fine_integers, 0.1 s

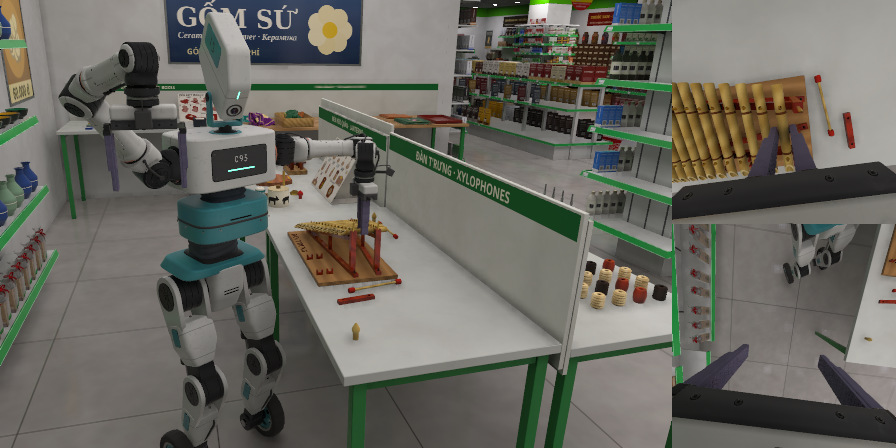R 419 -429 447, 0 0 -100, 50 87 0, 128. L 373 318 158, 0 0 -100, 88 -48 0, 22. Base. Camera 1503 -956 739, -67 68 -31, 71 71 2
41947,-42905,44706,8103,30352,62,12800,37254,31831,15840,-27043,-15951,-41,2181,0,0,0

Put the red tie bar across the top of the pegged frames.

41946,-42905,44707,8104,30352,63,12800,37278,31734,18440,-27046,-15948,-43,3381,-29,-1,0
